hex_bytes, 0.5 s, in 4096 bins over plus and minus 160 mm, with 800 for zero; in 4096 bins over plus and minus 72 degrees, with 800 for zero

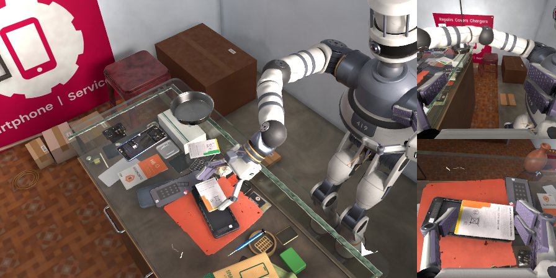R -45 870 605, -71 64 -30, -48 -14 87, 93. L 386 726 686, -64 19 75, 75 -4 66, 120. Camera 923, -5 74 68, 100 6 0

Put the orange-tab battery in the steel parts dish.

729E0A6048368087FB4528008007FF800800800000
